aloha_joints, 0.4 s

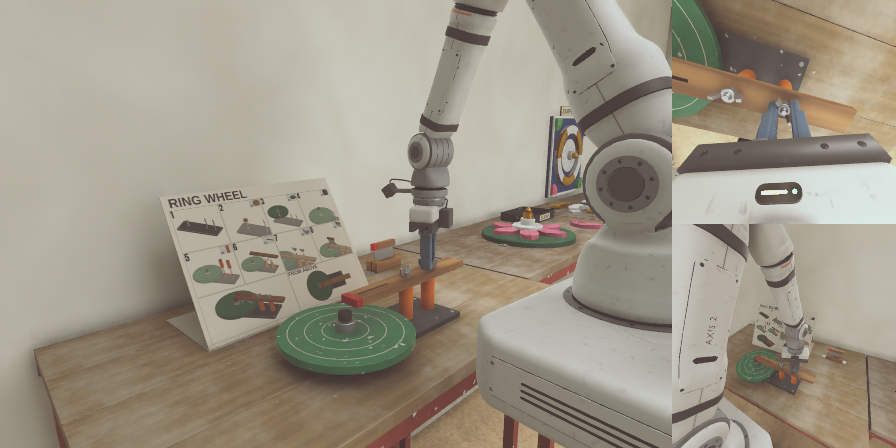R joints 4 23 133 1 23 -31, 436 -26 110, 1 1 -100, 44 -90 0, 16. Torso joints 534. Base. Camera -136 612 370, 80 -57 -20, -59 -81 -3
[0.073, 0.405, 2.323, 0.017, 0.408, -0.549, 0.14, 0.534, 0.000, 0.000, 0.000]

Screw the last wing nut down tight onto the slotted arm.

[0.071, 0.404, 2.323, 0.005, 0.413, -0.211, 0.00, 0.535, 0.000, 0.000, 0.000]
